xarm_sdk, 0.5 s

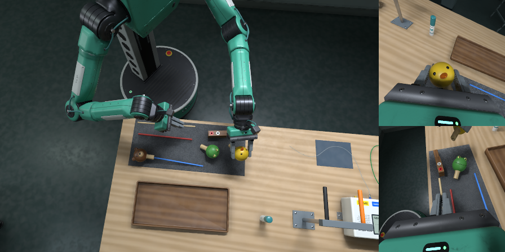R 503 -310 105, 56 37 -74, 58 -82 3, 5. L 777 -251 115, 52 -57 -64, -67 -73 10, 58. Camera 745 -538 1125, -20 23 -95, 77 64 0
right.set_servo_cartesian([502.5, -310.3, 104.9, 177.5, -42.2, 36.9])
right.set_gripper_position(36)
left.set_servo_cartesian([777.0, -251.3, 114.6, 171.4, -50.0, -36.0])
left.set_gripper_position(451)

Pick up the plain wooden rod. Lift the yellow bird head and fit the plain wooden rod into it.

right.set_servo_cartesian([577.4, -287.1, 188.3, 170.6, -42.4, 34.4])
right.set_gripper_position(0)
left.set_servo_cartesian([774.8, -229.9, 174.8, 155.9, -45.0, -7.6])
left.set_gripper_position(374)
